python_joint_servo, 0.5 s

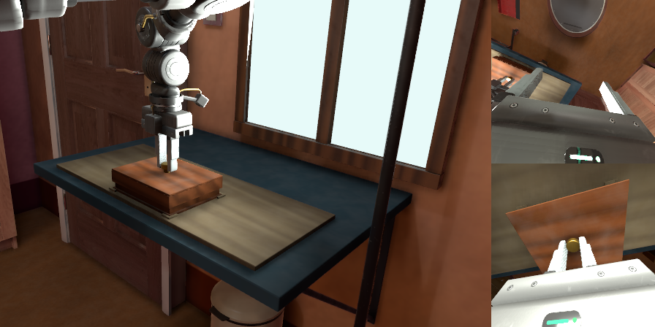R joints 100 33 -117 100 -67 4 -9, 526 -267 80, 0 0 -100, -26 -97 0, 24. L joints 129 7 -85 128 -71 36 -141, 316 34 338, 0 0 -100, 0 100 0, 110. Torso joints 686. Camera -203 -779 407, 86 38 -34, 42 -90 5
right.servo_j([1.741, 0.578, -2.049, 1.753, -1.170, 0.067, -0.152])
right.gripper.move(0.024)
left.servo_j([2.249, 0.125, -1.476, 2.233, -1.241, 0.623, -2.464])
left.gripper.move(0.110)
torso.move(0.686)

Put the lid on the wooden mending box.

right.servo_j([1.708, 0.574, -2.056, 1.735, -1.150, 0.042, -0.163])
right.gripper.move(0.019)
